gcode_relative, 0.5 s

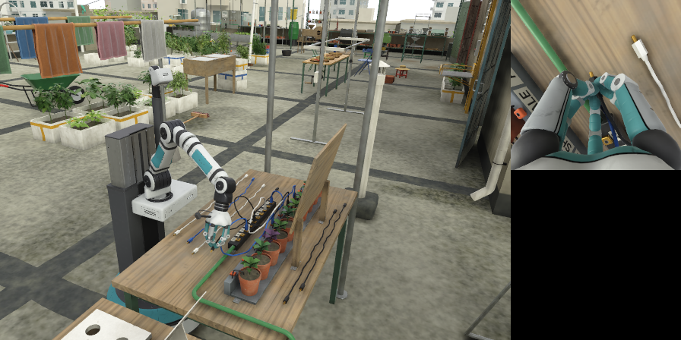R 582 -298 60, -1 -37 -93, 0 93 -37, 6, tips 0 -6 138, 9 -4 145, 12 5 142, -10 11 141, -10 -3 145. Base. Camera 1269 -1428 983, -38 83 -40, 91 42 3

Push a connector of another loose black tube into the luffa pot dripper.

G91 G1 X0.2 Y1.4 Z3.1 A0.3 B-0.4 C-0.5 S27.9
